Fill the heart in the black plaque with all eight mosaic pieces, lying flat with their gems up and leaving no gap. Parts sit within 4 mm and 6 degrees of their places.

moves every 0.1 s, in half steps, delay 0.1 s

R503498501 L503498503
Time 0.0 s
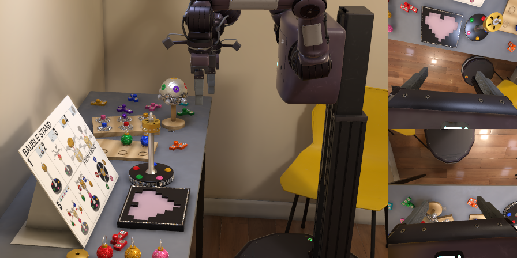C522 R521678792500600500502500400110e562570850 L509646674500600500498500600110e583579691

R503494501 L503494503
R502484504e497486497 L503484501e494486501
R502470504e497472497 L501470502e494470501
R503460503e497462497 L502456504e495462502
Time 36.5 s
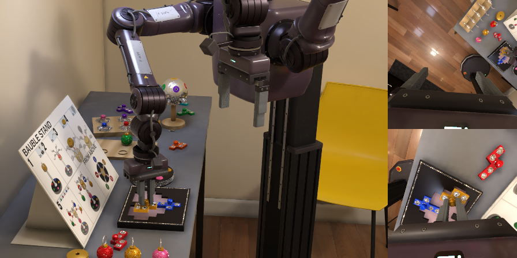C522 R475712639500600500412499453015e457604701 L530614552500600500448500585110e586546604

R499500507
hold
hold
hold
R502502504
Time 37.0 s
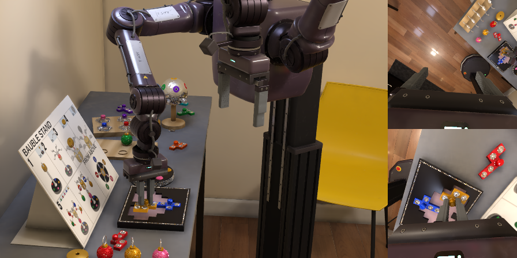C522 R475712640500600500412500453015e457604701 L530614553500600500448500585110e586546604

R502508504500498500500
R501510502
R501508502
R502510504499500498500
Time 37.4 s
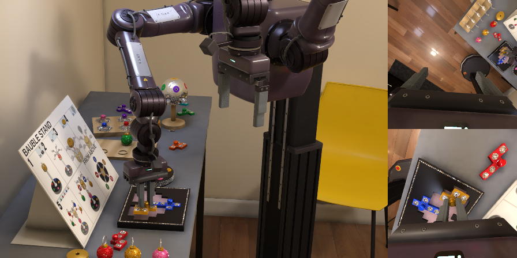C522 R475714640500600500412500452015e457605701 L530614552500600500448500585110e586546604

R502510504
R499508503500500500500
R499508503
R502510504
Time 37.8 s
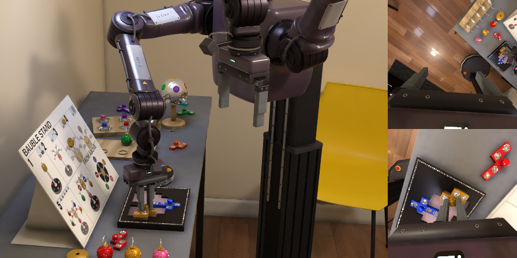C522 R475716640500600500412500452015e458607701 L530614553500600500448500585110e586546604

R503510503
R503506501
R501504502
R501504502
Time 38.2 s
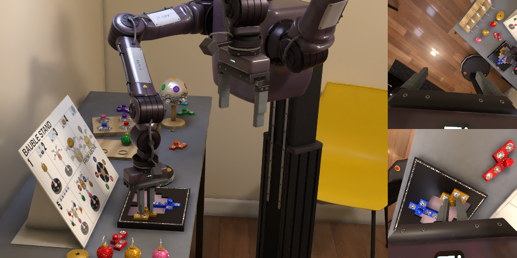C522 R475719640500600500412500452015e458608700 L530614553500600500448500585110e586546604

R501502502
hold
hold
R501500502500500500511
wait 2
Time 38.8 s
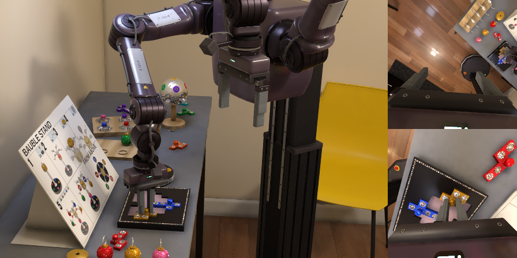C522 R475719640500600500412500452015e458608700 L530614553500600500448500585110e585546604

hold
hold
hold
hold
hold
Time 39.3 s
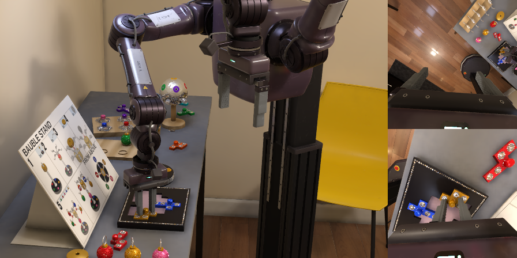C522 R475719640500600500412500452026e458608700 L530614552500600500448500585110e586546604

R500474504500502500500
R497448508500506500500
R489424529500514500500
R478410558500524500500
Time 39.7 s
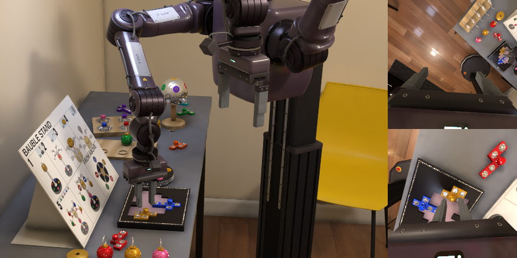C522 R474709642500600500410500457026e455602704 L530614552500600500448500585110e586546604

R465422583500528500500
R458446602500528500500
R455466612499528498500
R453478615502530499500
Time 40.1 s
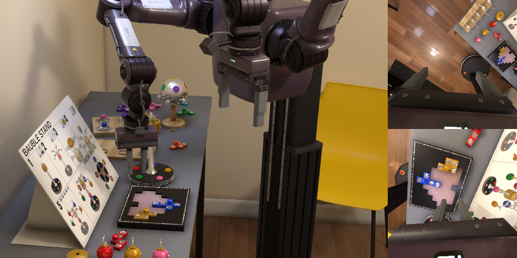C522 R465695663500600499403500477026e445594727 L529614553500600500448500585110e586546604

R453486617502530499500
R453492617500528500500e494490614
R453498617502528499500
R453500617502528499500
